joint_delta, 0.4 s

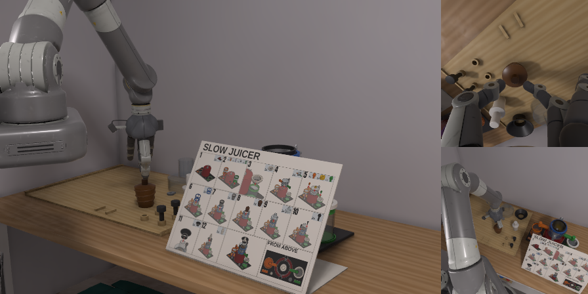R joints -72 48 -23 106 22 38 -67, 371 428 129, 0 0 -100, 7 100 0, 36, tips 0 -31 176, 30 124 158, 0 28 178, -30 121 161. Torso joints 978. Base. Camera 63 -1300 595, 30 93 -22, 95 -31 -2

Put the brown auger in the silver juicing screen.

R511525516491514478501501t500500500i500502498m500500500r500504496 B500500500
